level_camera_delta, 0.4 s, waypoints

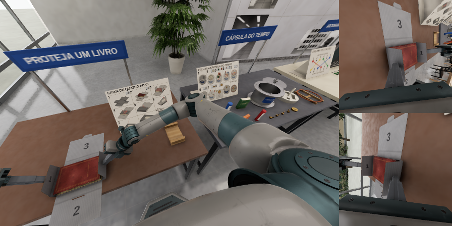R -348 639 219, -68 69 -24, 65 72 23, 0. L -596 615 129, 62 76 22, 71 -65 26, 0. Base. Camera 689, 0 74 67, 100 0 0

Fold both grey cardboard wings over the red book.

R458494485511500470501 L535504512490500529501 B500500500
